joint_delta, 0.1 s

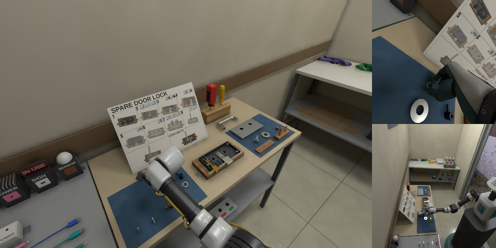R joints 37 9 67 0 -65 11, 632 -333 821, 0 0 -100, 97 -25 0, 3, tips 15 33 124, 16 60 125, 6 44 74, -10 40 66, -22 39 59. Torso joints 338. Base. Camera 234 -66 1452, 52 -59 -61, -76 -65 -3

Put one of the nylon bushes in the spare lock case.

R500500499500500500497t500505500i500496500m500500500r500500500l500500500 B500500500
